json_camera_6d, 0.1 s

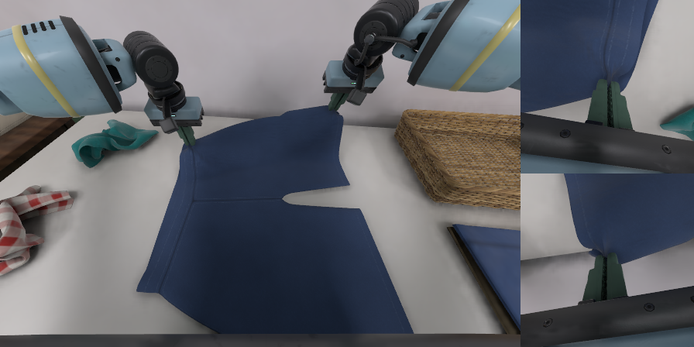R 202 -186 500, 0 28 96, -100 0 0, 3. L -193 -91 500, -1 52 86, -100 0 -1, 3. Base. Head 0 50. Camera 407, 0 -64 -77
{"right": {"position": [0.202, -0.186, 0.500], "rotation": [-0.002, 0.961, -0.278, -1.000, -0.003, -0.004], "gripper": 0.003}, "left": {"position": [-0.193, -0.091, 0.500], "rotation": [0.009, 0.857, -0.516, -1.000, 0.003, -0.013], "gripper": 0.003}, "base": [0.000, 0.000, 0.000], "head": [-0.002, 0.872]}

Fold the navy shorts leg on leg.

{"right": {"position": [0.202, -0.184, 0.469], "rotation": [0.006, 0.965, -0.261, -1.000, 0.004, -0.010], "gripper": 0.000}, "left": {"position": [-0.193, -0.090, 0.487], "rotation": [0.009, 0.870, -0.493, -1.000, 0.004, -0.013], "gripper": 0.001}, "base": [0.000, 0.000, 0.000], "head": [-0.002, 0.872]}
